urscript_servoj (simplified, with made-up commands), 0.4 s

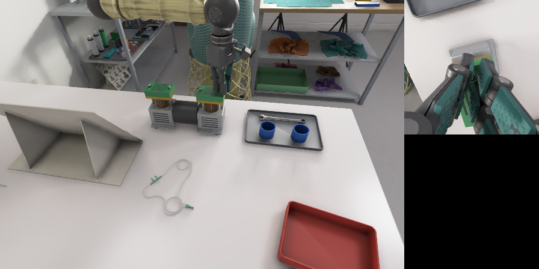R joints 107 19 86 89 106 92 -166, 756 76 178, 1 0 -100, 82 -57 0, 8. Torso joints 433. Base. Camera 1398 124 603, -69 -14 -71, -14 99 -5
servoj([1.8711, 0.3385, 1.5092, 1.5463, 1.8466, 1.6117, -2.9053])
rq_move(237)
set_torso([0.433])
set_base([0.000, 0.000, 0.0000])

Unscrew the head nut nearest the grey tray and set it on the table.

servoj([1.8723, 0.3383, 1.5042, 1.5484, 1.8480, 1.6070, -2.8719])
rq_move(209)
set_base([0.000, 0.000, 0.0002])
